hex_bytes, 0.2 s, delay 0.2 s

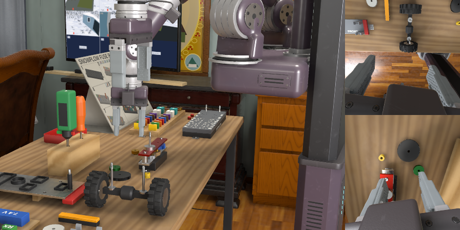R -111 337 1288, -1 100 -1, -100 -1 1, 56. L -82 152 1015, 0 100 0, 42 0 91, 94. Base. Camera 461, 0 22 98, 100 -2 0

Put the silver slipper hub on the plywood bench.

70A7178A780080080077D800800800800800800000800800800
